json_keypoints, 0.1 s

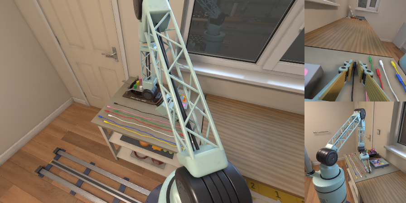R 361 -324 828, -67 -48 -57, -59 81 0, 21. Base. Camera 49 166 1560, 60 -38 -71, -54 -84 0
{"arm": {"points": [440.7, -266.1, 896.4, 372.8, -340.2, 827.7, 348.9, -307.2, 827.8]}, "base": [0.0, 0.0, 0.000]}

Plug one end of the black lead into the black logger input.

{"arm": {"points": [440.7, -266.2, 896.3, 366.7, -331.8, 827.7, 354.9, -315.6, 827.8]}, "base": [-0.1, 0.0, 0.000]}
